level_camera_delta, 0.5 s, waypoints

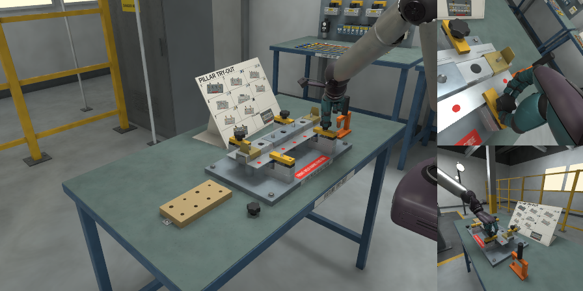R 362 477 1115, 2 100 3, 26 -3 97, 29, tips 15 26 124, 24 70 125, 6 70 125, -10 43 56, -22 42 51. Base. Camera 591, -2 45 89, 100 4 0

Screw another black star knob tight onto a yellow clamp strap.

R484500527497486502510t500493500i500506500m500506500r500500500l501499501 B500500500
